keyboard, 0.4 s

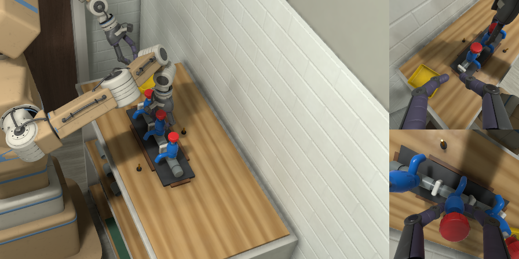R 14 1391 1276, -1 100 0, -75 0 66, 31, tips 0 -24 145, 0 24 146. L -102 1286 1480, 54 82 -21, -36 -1 -93, 19, tips 0 18 146, 0 -18 146. Base. Camera 1512, 7 74 67, 100 -10 0

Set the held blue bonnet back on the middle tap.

R> a1 f1 s1 e48 x15
